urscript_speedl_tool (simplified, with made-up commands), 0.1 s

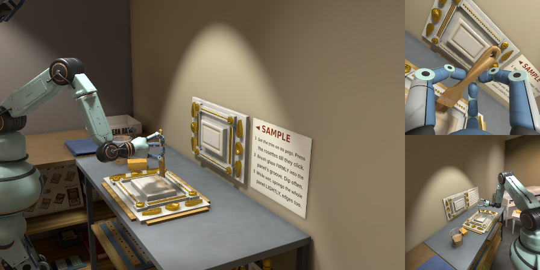R -161 533 1710, 80 5 60, 60 -16 -78, 21, tips 0 -22 132, 13 11 130, -13 9 131. Base. Camera 755, 0 27 96, 100 -1 0

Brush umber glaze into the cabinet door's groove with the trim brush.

speedl(in_tool([0.082, -0.214, 0.034, 0.57, 0.03, 0.04]), a=5)
rq_move(245)
set_thumb([0.000, 0.000, 0.000])
set_index([0.000, 0.000, 0.000])
set_middle([0.000, 0.000, 0.000])
set_base([0.000, 0.000, 0.00])
